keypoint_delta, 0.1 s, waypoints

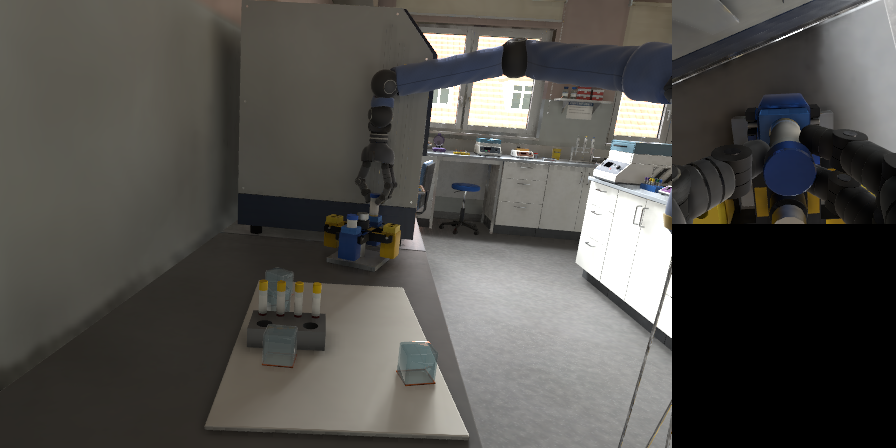R 144 271 1523, 1 100 -3, 86 -2 -52, 18, tips 0 -21 176, 15 20 178, -15 21 178. Base. Camera 463, 2 24 97, 100 -7 0

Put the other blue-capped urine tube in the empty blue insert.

R501530499510500494485502509t500508497i500493498m500493497 B500500500
